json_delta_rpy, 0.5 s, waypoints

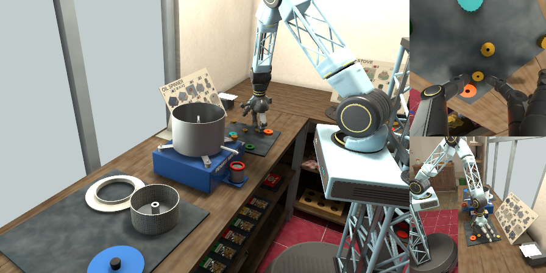R 390 -486 44, -5 -9 -99, 43 -90 6, 34, tips 0 -30 176, 30 125 157, 0 27 178, -30 124 157. Base. Camera 376 1022 755, 17 -87 -46, -98 -20 1

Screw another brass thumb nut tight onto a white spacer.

{"arm": {"position": {"x": 0.0, "y": 0.0, "z": -10.0}, "rotation": {"roll": -0.1, "pitch": -0.1, "yaw": 0.0}, "grip": 0.06, "thumb": {"thumb_x": 0.0, "thumb_y": 8.8, "thumb_z": 0.3}, "index": {"index_x": 0.0, "index_y": -1.1, "index_z": 1.1}, "middle": {"middle_x": 0.0, "middle_y": -7.6, "middle_z": -0.1}, "ring": {"ring_x": 0.0, "ring_y": -0.4, "ring_z": 0.3}}, "base": {"forward": 0.0, "left": -0.1, "turn_left": 0.0}}
